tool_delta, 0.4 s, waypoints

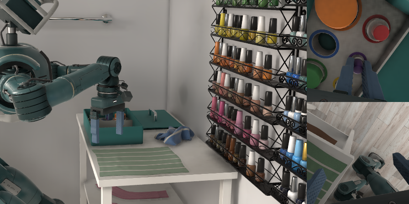R -129 404 1437, 0 100 0, -53 0 -85, 110. L -185 514 2117, 0 100 0, 48 0 -88, 14. Base. Camera 1273, 0 20 98, 100 -2 0

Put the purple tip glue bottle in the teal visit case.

R500500500 L500500500500500500515 B500500500
